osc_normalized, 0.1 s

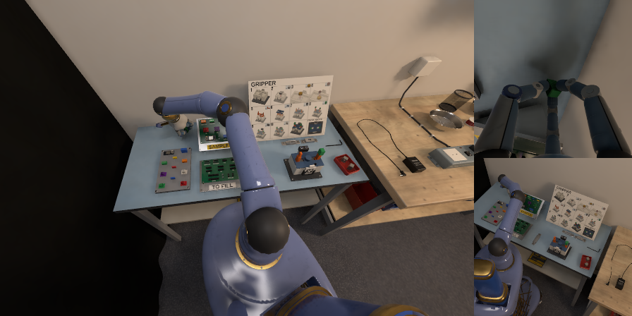R 719 38 47, 34 -26 -90, 65 -63 43, 16, tips 0 -16 146, 14 7 146, -15 8 146. Base. Camera 4 116 700, 51 -28 -81, -48 -88 0

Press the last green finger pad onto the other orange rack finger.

[-0.044, 0.016, 0.078, 0.005, 0.008, 0.015, 0.98, 0.000, 0.000, 0.000, -0.008, 0.006, -0.001, 0.000, 0.000, 0.000, 0.000, 0.000, 0.000]
